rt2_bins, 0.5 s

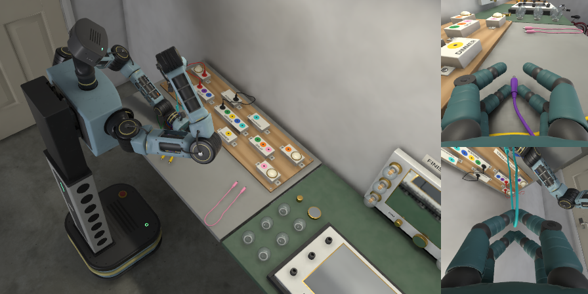R 326 -160 493, 46 48 -74, -72 69 0, 0, tips 19 -2 131, 19 7 133, -19 4 132, -19 -5 132. L 423 -176 27, 18 -95 -26, -98 -18 0, 21, tips 19 19 131, 19 -18 131, -19 -12 129, -19 11 129. Base. Camera -333 -1087 1500, 44 44 -79, 77 -64 7

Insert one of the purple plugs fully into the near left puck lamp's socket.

0 129 125 137 129 126 120 255 128 128 128 128 128 128 128 128 128 128 128 128 128 128 128 128 128 128 206 128 128 128 128 128 128 128 128 128 128 128 128 128 128 128
